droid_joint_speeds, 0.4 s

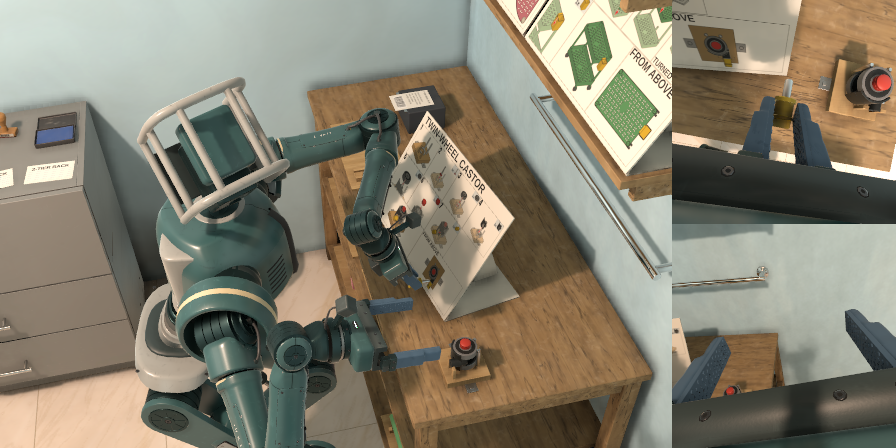R joints 29 59 37 138 -103 86 15, 381 -339 428, 95 25 -17, 27 -95 13, 110. L joints 96 16 -91 119 -112 101 112, 406 19 155, 50 10 -86, 20 -98 0, 19. Torso joints 256. Base. Camera 294 -1167 1436, -3 73 -68, 100 -1 -5

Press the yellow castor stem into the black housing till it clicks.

[-0.01, -0.01, 0.00, 0.00, 0.00, 0.00, 0.00, 0.00, -0.19, -0.66, -0.25, -0.67, -0.25, -0.19, 0.08, 1.00, 0.002, 0.000, 0.000, 0.000]
